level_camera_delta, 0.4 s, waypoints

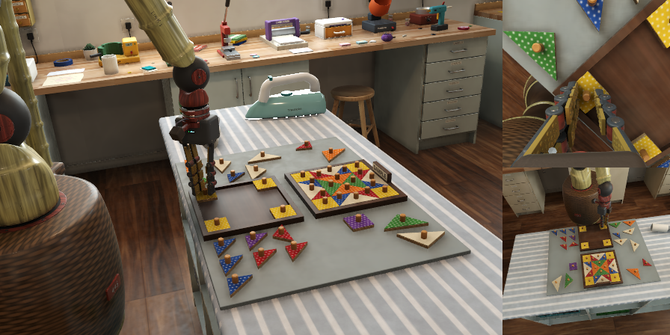R -153 551 1109, 0 100 -1, 90 0 -43, 23. Base. Camera 597, -3 42 91, 100 7 0

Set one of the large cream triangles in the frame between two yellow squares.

R503476521500500500500
